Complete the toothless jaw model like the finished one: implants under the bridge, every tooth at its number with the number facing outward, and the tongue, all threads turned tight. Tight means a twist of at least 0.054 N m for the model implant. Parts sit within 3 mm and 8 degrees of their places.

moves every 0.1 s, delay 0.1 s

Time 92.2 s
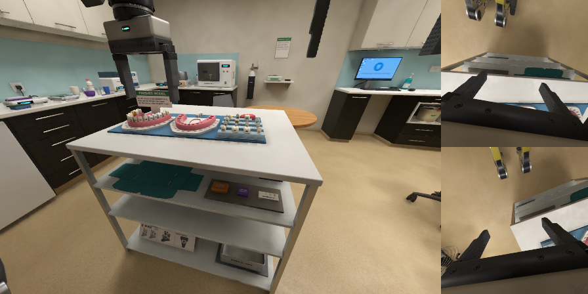C528 R546502304500600500407500537110e561476239 L463520331500600500407500537110e414487282 E522528

hold
R500498500 L500498500
R500493500e500493500 L500493500e500493500
R500487500e500486499 L500487500e500486500
R500481500e500481500 L500481500e500481500
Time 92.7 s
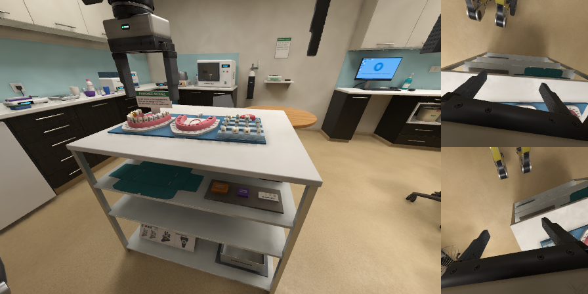C528 R546502304500600500407500537110e561477239 L463520331500600500407500537110e414488282 E522528

R500477500e499480502 L500477500e501479500
R500475500e499480502 L500475500e501478500
R500476500e499480502 L500476500e501478500
R500479500e500480501 L500479500e500479500
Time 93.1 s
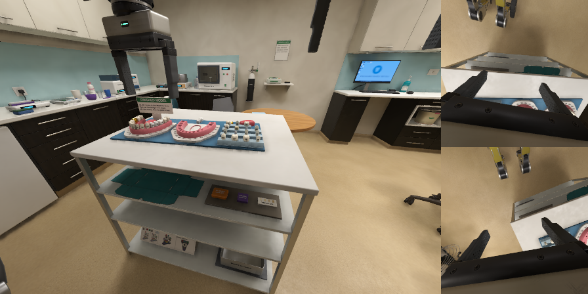C528 R546500304500600500407500537110e561477240 L463518331500600500407500537110e414488282 E522528

R500480500e500480500 L500480500e500480500
R500480500e500480500 L500480500e500480500
R500481500e500479499 L500481500e500480500
R500480500e500479500 L500480500e500479500
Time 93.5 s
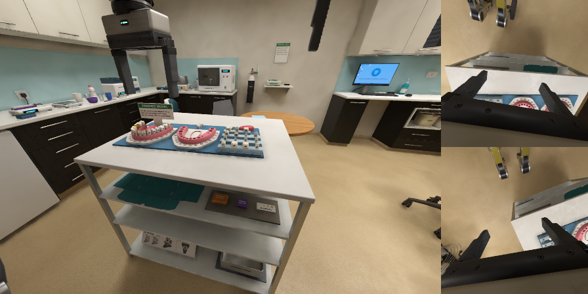C528 R546500304500600500407500537110e561476240 L463518331500600500407500537110e415487282 E522528

R500480500e500479500 L500480500e500480500
R500480500e500480500 L500480500e500480500
R500481500e500480500 L500481500e500480500
R500480500e500480500 L500480500e500480500
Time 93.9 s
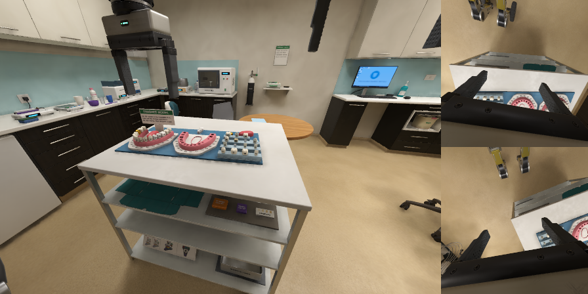C528 R546500304500600500407500537110e561476240 L463518331500600500407500537110e415487282 E522528

R500481500e501480499 L500481500e499480500
R500485500e502479497 L500485500e498481501
R500491500e502484497 L500491500e497487501
hold
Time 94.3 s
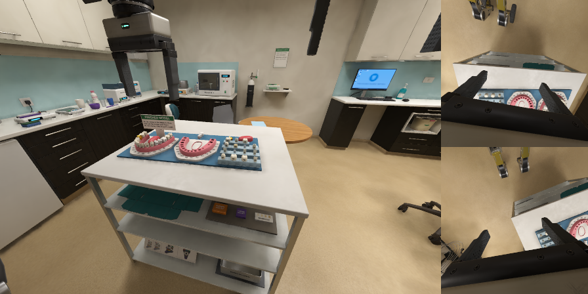C528 R546502304500600500407500537110e561477240 L463520331500600500407500537110e414488282 E522528

hold
hold
hold
hold
L500500500 B500500501
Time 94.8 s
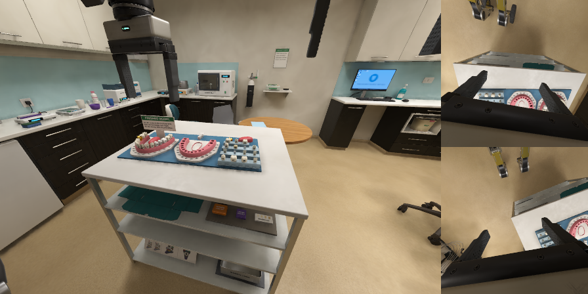C528 R546502304500600500407500537110e561476239 L463520331500600500407500537110e414487283 E522528

B500500507
B500500517
B500500527
L499500500 B500500536
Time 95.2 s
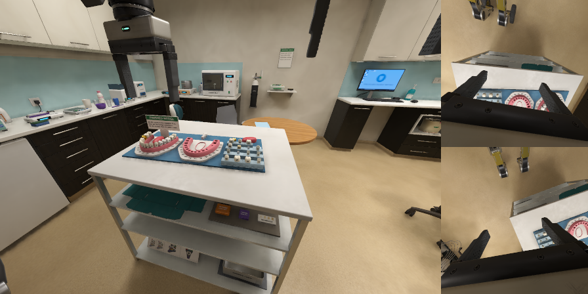C528 R546502304500600500407500537110e562476239 L463520331500600500407500537110e414487283 E522528

R499500500 L499500500 B500500544
B500500552
B500500559
L499499500 B500500566
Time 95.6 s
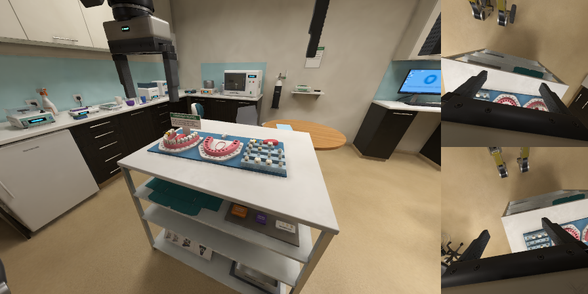C528 R546502304500600500407500537110e562476238 L462520331500600500407500537110e415488284 E522528

B500500571
R499500501 B500500575
B500500578
B500500579
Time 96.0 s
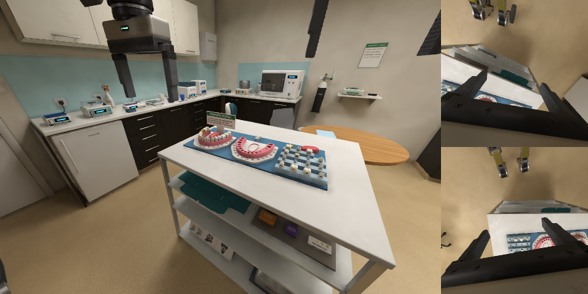C528 R546502304500600500407500537110e562476238 L462520331500600500407500537110e416488285 E522528

L499500499 B500500580
B500500579
L500500500 B500500577
B500500574
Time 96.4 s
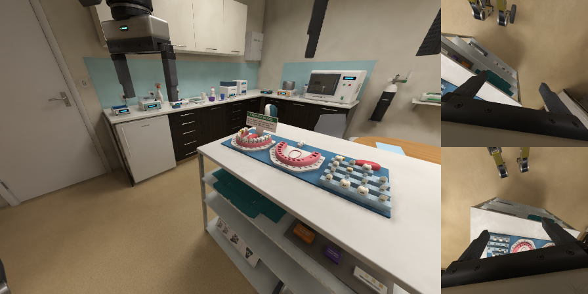C528 R546502304500600500407500537110e561476240 L462520331500600500407500537110e413488282 E522528

B500500570
B500500564
B500500557
R501500499 B500500550
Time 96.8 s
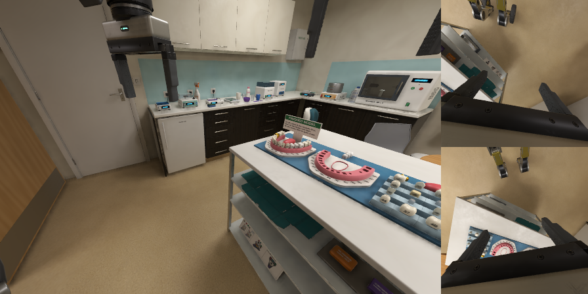C528 R546502304500600500407500537110e562476238 L462520331500600500407500537110e415488284 E522528

L501500500 B500500543
R501499500 B500500534
L501500500 B500500524
R501500500 B500500514
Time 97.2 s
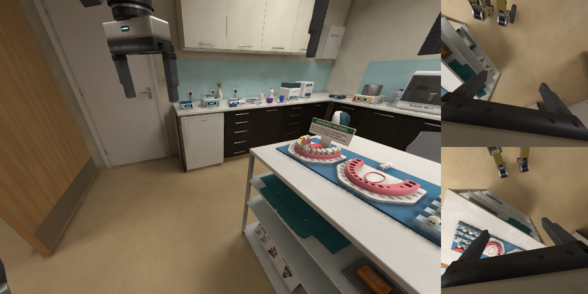C528 R546502304500600500407500537110e562476239 L462520331500600500407500537110e414488283 E522528

L501500500 B501500506
L501500500 B506500502
B516500503
B527500506
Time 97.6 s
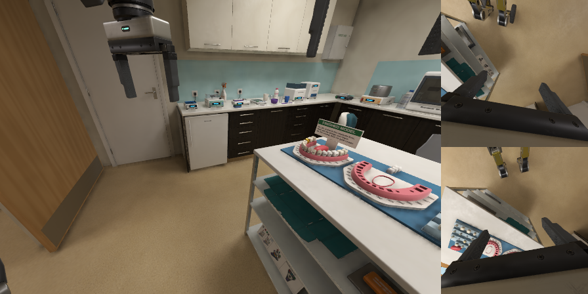C528 R546502304500600500407500537110e561476239 L463520331500600500407500537110e414488282 E522528

B538500509
B546501511
B554501512
B559501513
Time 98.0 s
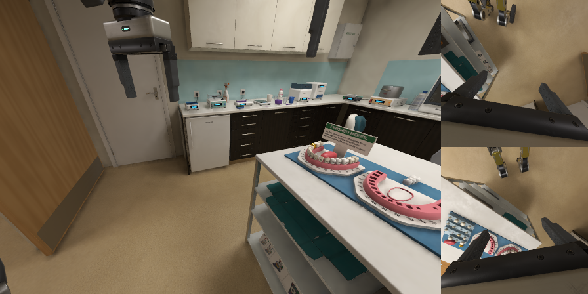C528 R546502304500600500407500537110e562476240 L463520331500600500407500537110e414488283 E522528

B563501515
B566501515
R500500500 B567500515
B565501515
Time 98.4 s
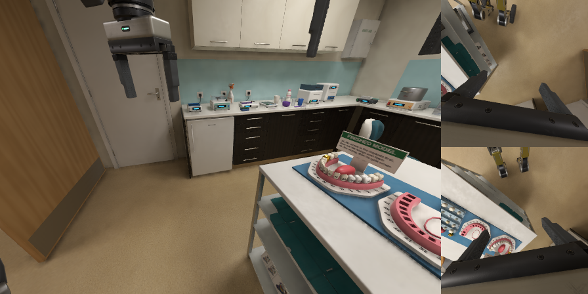C528 R546502304500600500407500537110e560476236 L463520331500600500407500537110e413488280 E522528

B562501515
B558501513
B551500512
B543500510
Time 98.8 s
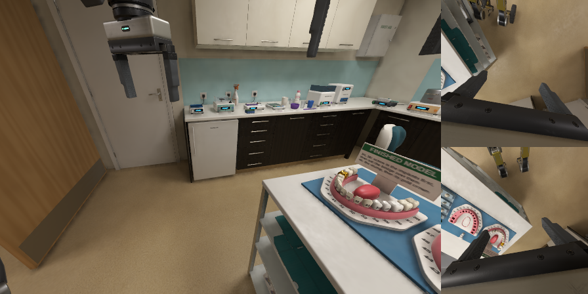C528 R546502304500600500407500537110e561476236 L463520331500600500407500537110e413487280 E522528

B534500508
B525501505
B514500503
hold
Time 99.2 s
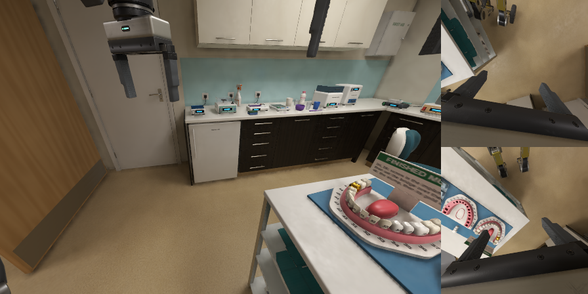C528 R546502304500600500407500537110e561476238 L463520331500600500407500537110e413487281 E522528

hold
hold
hold
hold
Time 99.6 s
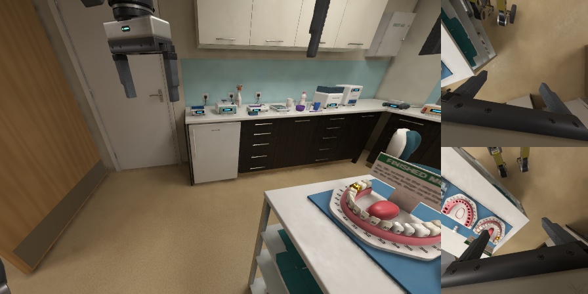C528 R546502304500600500407500537110e562476240 L463520331500600500407500537110e414487283 E522528

hold
hold
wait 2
E489500
E466500
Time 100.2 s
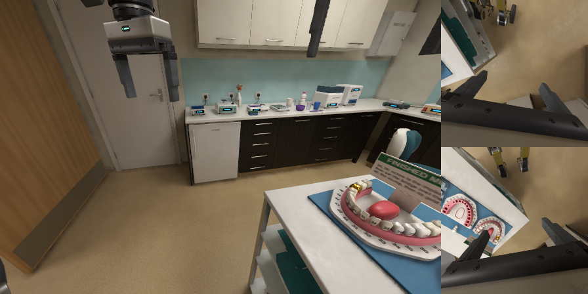C528 R546502304500600500407500537110e561476239 L463520331500600500407500537110e414487282 E522528

E435500
E404500
E377500
E357500
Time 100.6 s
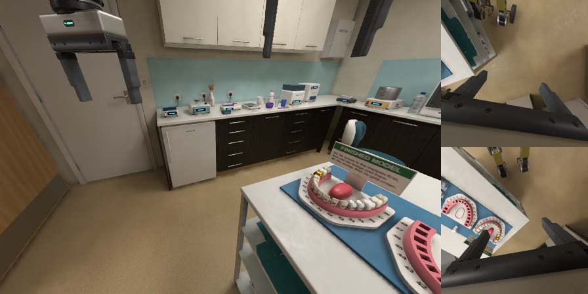C528 R527502312500600500401500515110e557476253 L440520319500600500401500515110e403487261 E509528

E346500
E345500
E355500
E374500
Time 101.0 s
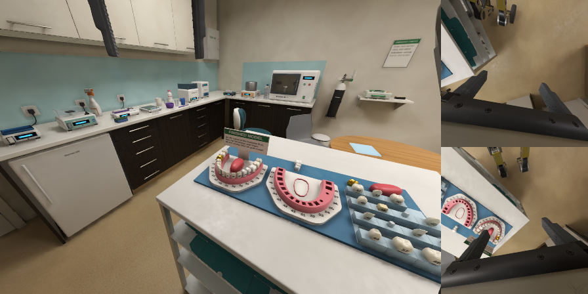C528 R470502311500600500412500453110e529476281 L395520264500600500412500453110e401487195 E472528

E400500
E434500
hold
hold
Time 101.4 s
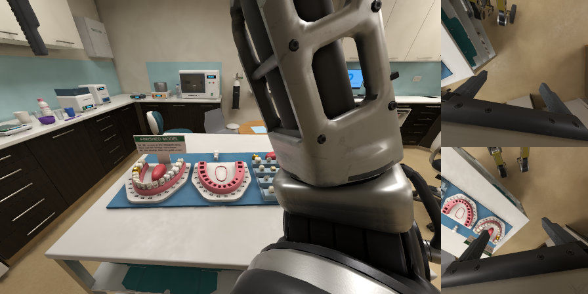C528 R433502285500600500445500416110e499476287 L390520208500600500445500416110e427487151 E444528

hold
hold
hold
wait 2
R501503503500501500460
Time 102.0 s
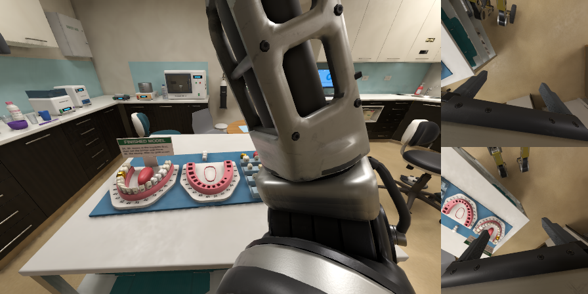C528 R431502283500600500448500415110e497476287 L390520205500600500448500415110e429487149 E442528

R503508509500503500460e507500512
R508518522500507500460e514501528
R512529534500511500460e520505542
R516536542500514500460e522512551
